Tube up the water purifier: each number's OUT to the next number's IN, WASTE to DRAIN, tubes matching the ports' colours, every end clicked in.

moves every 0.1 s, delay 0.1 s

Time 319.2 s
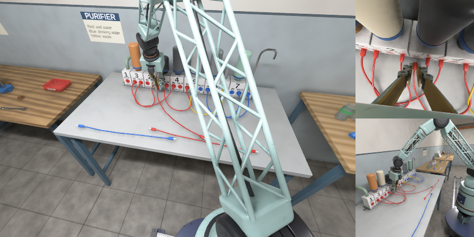C545 R470649478505596526598500480015e499491372 E476545

hold
hold
R500500503
R501500507499501500500
R502500509
R502500509500500501500
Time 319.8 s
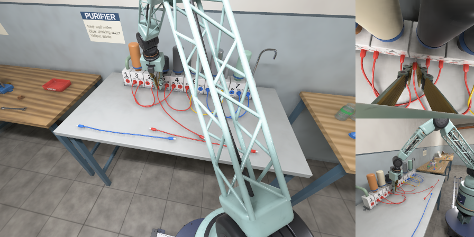C545 R470649479506597525598500479015e500493373 E476545

R502499509
R502499511502500500500
R502499511503500499500
R502500513504500499500
R502499514505500500500
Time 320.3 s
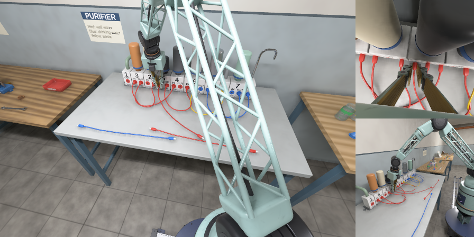C545 R471649483506597525598499480015e500494376 E476545

R502499513505500500500
hold
hold
R501500509503500500500
R500500505502500500500
